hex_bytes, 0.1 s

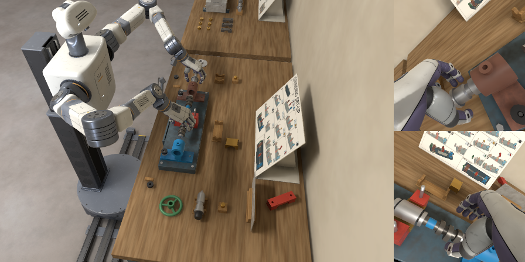R -67 997 964, 3 99 16, 99 0 -15, 61, tips 15 9 124, 21 84 125, 4 85 125, -13 84 122, -27 87 109. L -14 1050 1329, 1 100 3, -99 0 13, 53, tips 15 -13 124, 24 -81 125, 6 -80 125, -10 -40 66, -22 -38 59. Base. Camera 1145, 0 74 68, 100 0 0

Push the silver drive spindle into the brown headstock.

8008008008008008005E68008008008008008008008008008008008008008008007927FB80780080080073C800800800800800800800800800800800800800800800800800800
